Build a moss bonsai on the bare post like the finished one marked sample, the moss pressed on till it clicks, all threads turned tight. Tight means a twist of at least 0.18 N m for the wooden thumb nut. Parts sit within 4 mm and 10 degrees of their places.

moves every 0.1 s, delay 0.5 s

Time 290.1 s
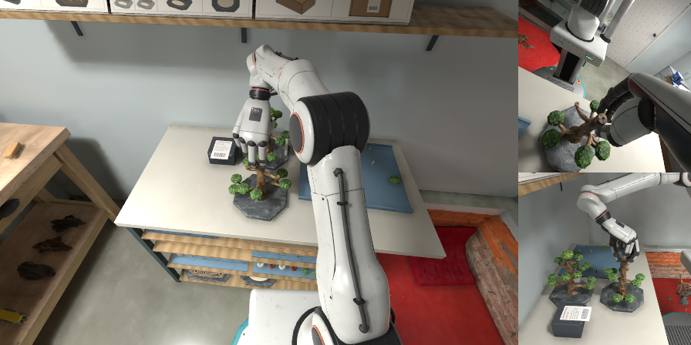C549 R500641385501600499469500405017t520547676i534587678m508585677r485561579l469559573e528557320

R502500498500499500500t501504499i500499500m500499500
R502500498500497500500t500499500i500501500m500500499
R501500498500489501500t500499500m500501500
R501500498500480501500t500499500i500502500m500503500
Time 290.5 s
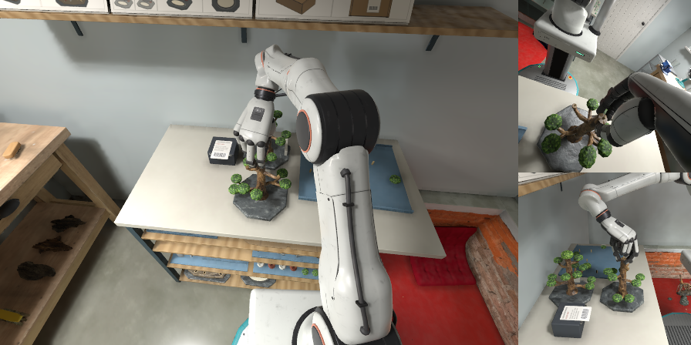C549 R500641385500600500464500407017t520547677i534587678m508585677r485561579l469559573e529556319

R501500499500470500500t500498500i500503500m500503500
R500500499500461499500t500496500i500505500m500505500r500500501l500500501
R500500499500455499500t501495499i500503500m500505500r500499502l500500504
R500500499500451499500t501497500r500497509l500499505
R500499498500449498500t501499500m501502500r500498506l501498505
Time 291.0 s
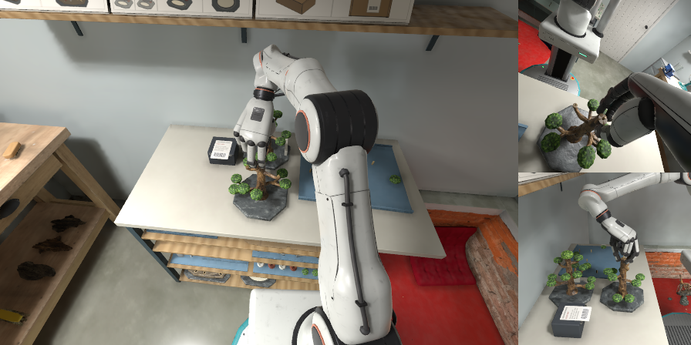C549 R500641384499600500475500403021t520545677i534588678m508586677r485561579l469559573e527557320

R500499498500449498500r501496506l502496506
R500499498500449499500t501500500r501498505l502497505
R501499498501449499500l501498504
R501498498501449499500r500500503l500500503
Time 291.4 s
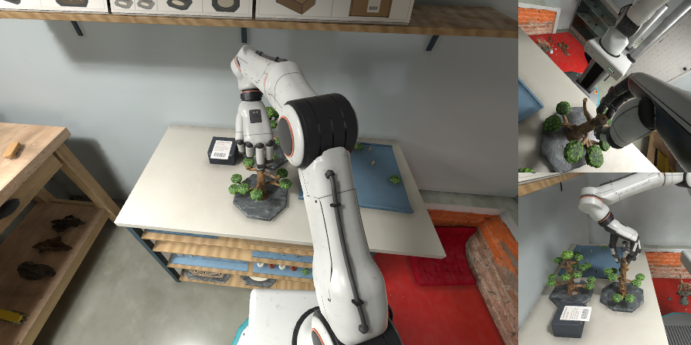C549 R500641384498600501535501406030t520541676i534592678m508591677r485560581l468559575e519557317

R501497498501450499500r499501502
R501498498501450499500r499501502
R501498498501449500500
R501498498501450500500
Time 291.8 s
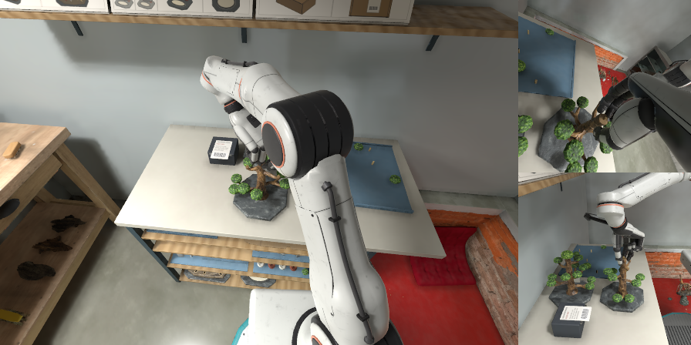C549 R500642384499600500590501457031t521540677i534592678m509592677r486556590l470555582e516548304

R501498498501452501500r500500501
R501499498501452501500
R502498498502453501500
R502498498502461501500
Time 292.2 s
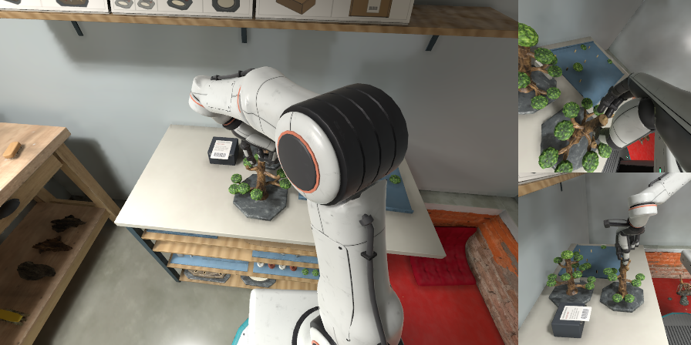C549 R501642384500600499594500533031t521540677i534592678m509592677r486557593l469555584e524538286

R502497498502473501500
R501498499502486501500
R501498500501495501500
hold
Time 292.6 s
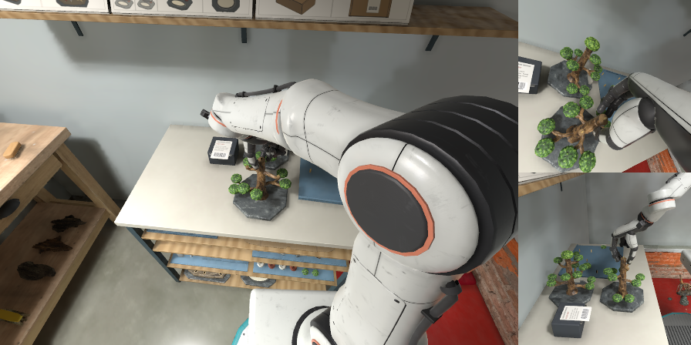C549 R500642384500600498548501588031t521540677i534592678m509592677r486557594l469555584e535533270

hold
R501500499500501501500t500501500
R501500500500502501500t500505500i500496500m500496500
R501499500500503500500
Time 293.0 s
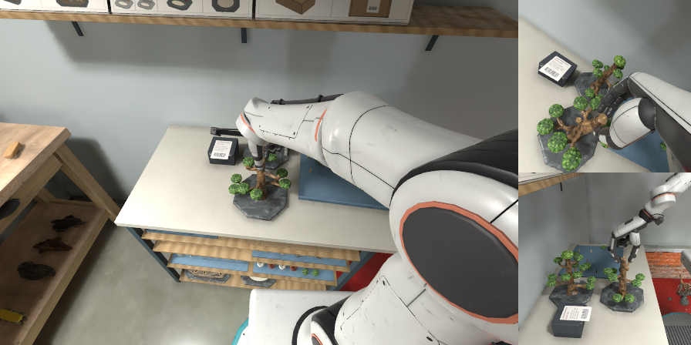C549 R501642384501600500514500599031t521540677i534592678m509592677r486557594l469555584e538532266

R501499500500503500500t500505500i500496500m500496500
R501499499500504500500t500504500i500496500m500496500
R500500499500508500500t500499500i500496501m500496501
R500500499500521500500i500499500m500496500
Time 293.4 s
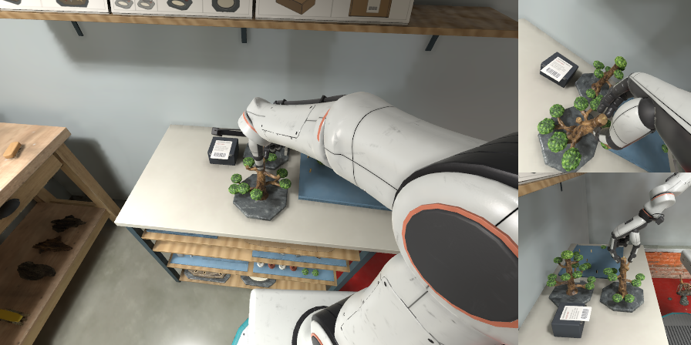C549 R501642384500600500515500599031t521541677i534592678m509592677r486557594l469555584e538532266

R500500500500535500500t500503499m500500499
R499500500500544499500t501508498i499498498m500498498r500501498l501501498
R499500500499546499500t501511497i499496498m500498498r500500496l501501496
R500500500499549499500t501511498i499495499m500497499r500500496
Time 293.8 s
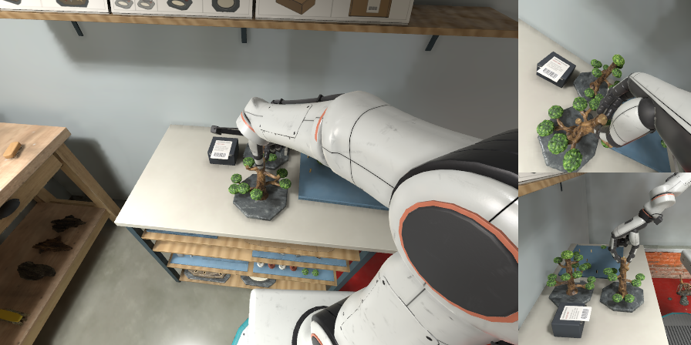C549 R501641384499600500522500598021t521545677i534587678m509587678r486557594l469555584e537532267

R500500501499551499500t502509498r500500496l501501496
R500500501499553500500r500500496l501501497
R501501501498554500500r500501496l501501497
R501501501498552500500r500501496l500501497
